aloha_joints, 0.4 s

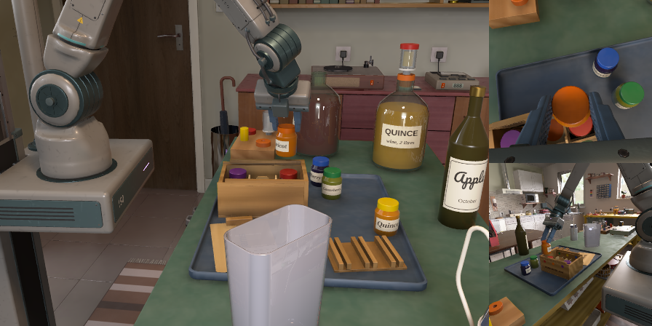R joints 5 21 2 119 50 47 -121, 510 99 183, 11 57 -82, 98 -18 0, 39. Torso joints 515. Camera 478 -916 466, -6 94 -35, 100 6 -1
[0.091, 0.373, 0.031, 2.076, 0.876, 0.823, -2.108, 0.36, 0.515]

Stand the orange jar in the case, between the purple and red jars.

[0.158, 0.347, 0.034, 2.160, 0.800, 0.902, -2.298, 0.01, 0.515]
